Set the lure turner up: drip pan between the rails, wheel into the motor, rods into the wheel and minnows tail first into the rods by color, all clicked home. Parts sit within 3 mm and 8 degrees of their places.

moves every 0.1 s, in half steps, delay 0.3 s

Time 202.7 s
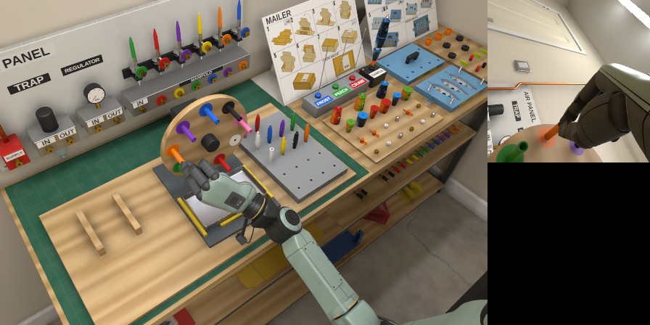C549 R477682406434493575450430450000t519550648i523563650m508554576r486551568e585724316

Ri499506500m500500503
Ri500501500m500501502
R500500497
R505500494
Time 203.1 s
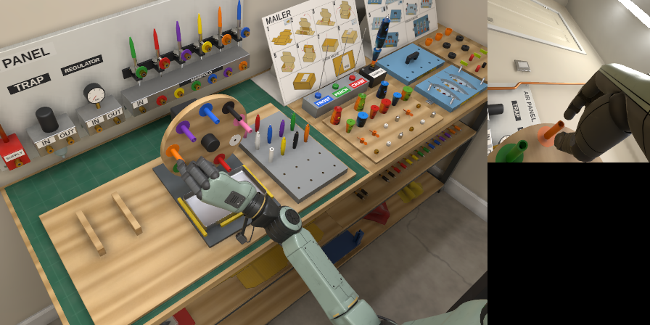C549 R477682407434493575450430450014t519533648i520581650m508552587r486549577e584724316

R512500489
R526504488495500496500
R543510492490502494500
R556516508485502490500
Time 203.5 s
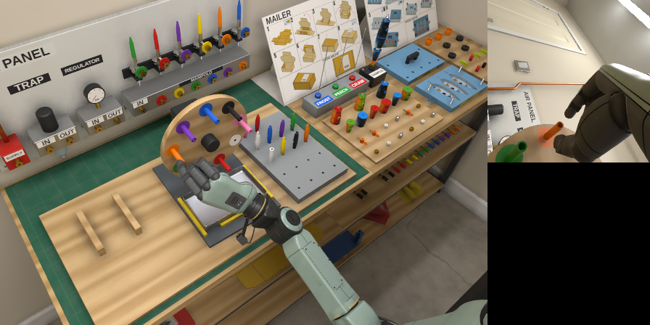C549 R477682406434493575450430450017t519531648i520582650m508552589r486549579e585724315

R562520523482502487500
R566522539476502485500
R568524549472504484500
R570522553473504483500
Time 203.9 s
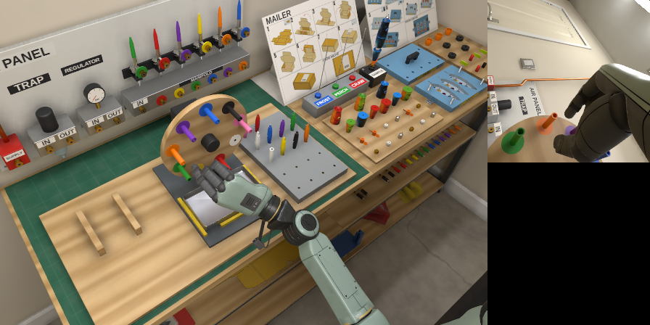C549 R487685406435504576445429456017t519531648i520582650m508553589r486549579e590725311

R573522553470504480500
R574520554465504479500
R570514556461506475500
R565512559456506471500
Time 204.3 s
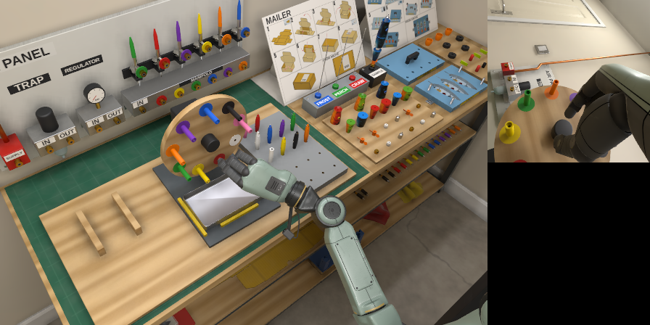C549 R503691416438527574435429472017t519531648i520582650m508553589r486549579e593725312

R555508559452506470500
R543504557450506469500
R533502554449508468500
R525500552452508467500
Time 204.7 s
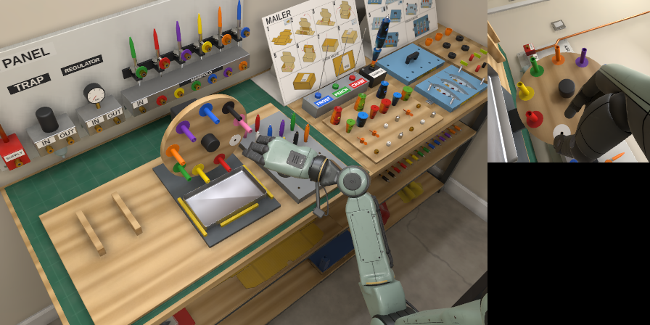C549 R518696429449559563421438495017t519531648i520582650m508553589r486549579e593722324

R519502549452506467500
R516508550450506469500
R513514547456506471500
R509520539464504475500
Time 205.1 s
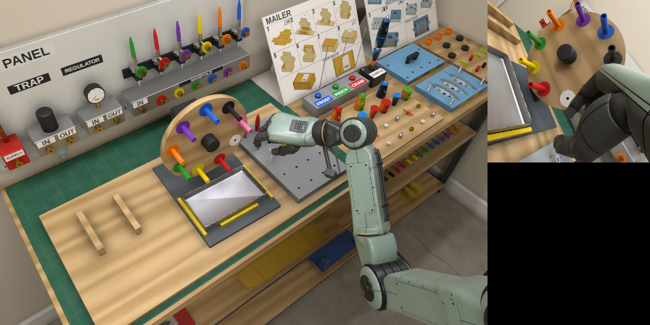C549 R526698440470588537409462518017t519531648i520582650m508553589r486549579e589711348

R505524528473504483500
R503520515485502490500
R502514504494500495500
R500504500
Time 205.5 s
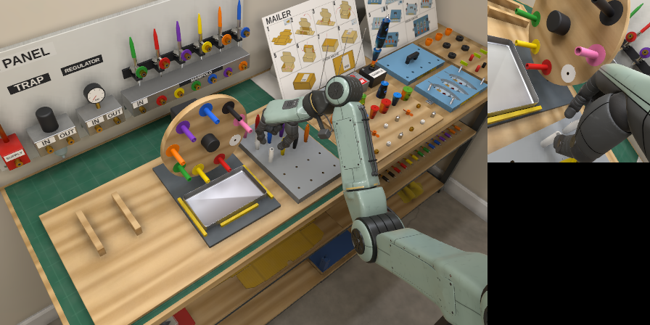C549 R530703448490599507405489530017t519531648i520582650m508553589r486549579e584695367

hold
hold
R500500500
R500508500t500503500i500497500
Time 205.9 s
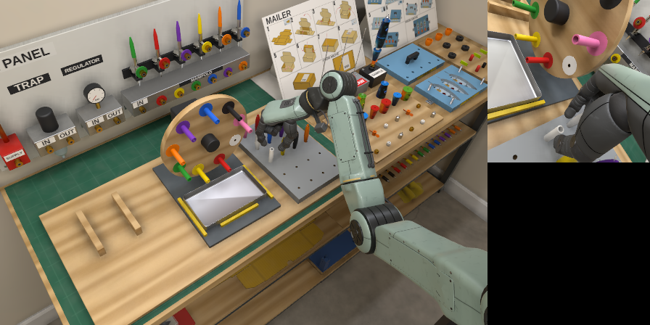C549 R530705449494600502405493531017t519531648i520582650m508553589r486549579e583691371

R499524502t500504500i500495500
R499532502t500504500
R500528500t500504500i500495500
R500520500t500503500i500495500
Rt500503500i501495500
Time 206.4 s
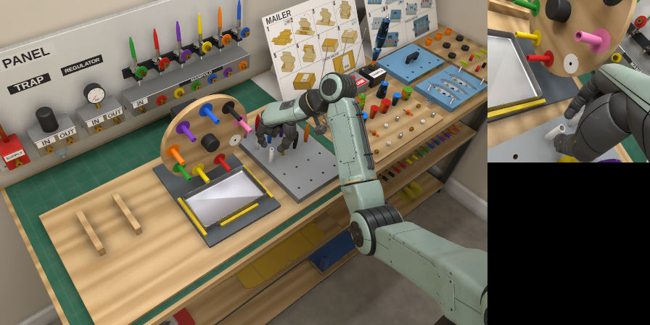C549 R530708450494600502405493531013t519533648i520579650m508553589r486549579e583692370

R500502500t500503500i501495500
Rt500504500i501495500
Ri500495500
Rt500504500i501494500
